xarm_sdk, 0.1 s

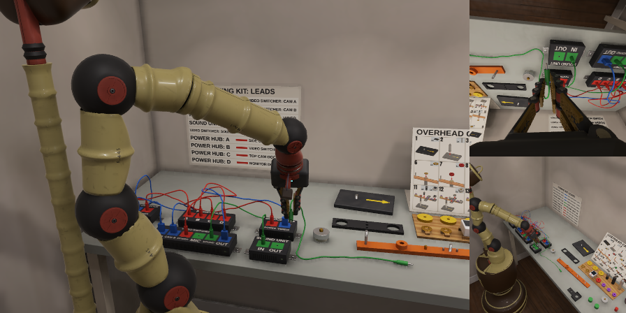R 406 -164 982, 44 10 -89, -25 97 -1, 11. Base. Camera -564 -446 1489, 86 40 -33, 41 -91 -4
arm.set_servo_cartesian([405.5, -164.0, 981.6, -179.4, 27.1, -165.5])
arm.set_gripper_position(68)
base.move(0.0, 0.0, 0.0)

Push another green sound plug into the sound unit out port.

arm.set_servo_cartesian([403.9, -128.1, 958.8, -179.7, 29.5, -171.2])
arm.set_gripper_position(50)
base.move(0.0, -0.1, 0.0)
